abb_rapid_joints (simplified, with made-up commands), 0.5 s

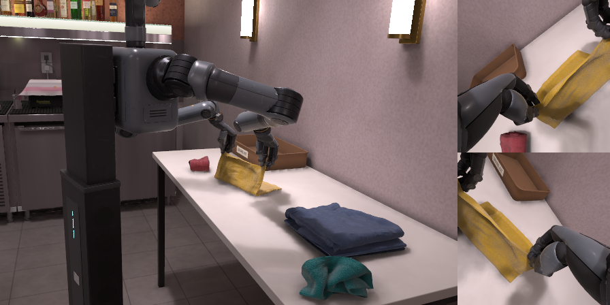R joints 56 60 -79 118 40 -62 71, 535 -103 927, -14 -3 -99, 97 20 -15, 0, tips 16 45 120, 24 53 123, 6 58 125, -13 52 121. L joints 18 31 -35 115 18 -86 39, 529 126 928, -14 3 -99, -98 14 14, 2, tips 14 -40 122, 24 -57 124, 6 -59 125, -13 -53 121. Torso joints 728. Base. Camera -565 -1204 1367, 62 74 -25, 77 -63 4
T_ROB_R: MoveAbsJ [55.7,59.9,-78.5,117.9,39.6,-62.0,71.0], v10, fine, tool0;
T_ROB_R: g_MoveTo 0.0;
T_ROB_R: Set_thumb [16.4,45.4,120.3];
T_ROB_R: Set_index [24.1,53.1,123.0];
T_ROB_R: Set_middle [5.6,58.2,124.7];
T_ROB_R: Set_ring [-13.0,52.0,120.7];
T_ROB_L: MoveAbsJ [17.7,30.7,-34.8,115.2,18.4,-85.9,39.0], v10, fine, tool0;
T_ROB_L: g_MoveTo 1.5;
T_ROB_L: Set_thumb [13.8,-39.6,122.2];
T_ROB_L: Set_index [24.4,-56.6,124.0];
T_ROB_L: Set_middle [5.6,-58.7,124.9];
T_ROB_L: Set_ring [-13.1,-52.8,121.4];
Set_torso [728.4];
Set_base [0.0,0.0,0.0];

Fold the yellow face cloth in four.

T_ROB_R: MoveAbsJ [62.4,48.0,-78.9,96.0,59.2,-62.7,55.1], v200, fine, tool0;
T_ROB_R: Set_thumb [19.3,58.4,114.5];
T_ROB_R: Set_index [23.1,44.3,119.1];
T_ROB_R: Set_middle [5.6,51.0,121.4];
T_ROB_R: Set_ring [-13.1,52.0,120.7];
T_ROB_L: MoveAbsJ [30.0,25.8,-34.2,94.4,28.7,-88.4,34.3], v200, fine, tool0;
T_ROB_L: g_MoveTo 0.0;
T_ROB_L: Set_thumb [19.0,-59.5,113.9];
T_ROB_L: Set_index [23.4,-44.6,120.0];
T_ROB_L: Set_middle [5.6,-51.4,121.6];
T_ROB_L: Set_ring [-13.1,-51.8,121.3];
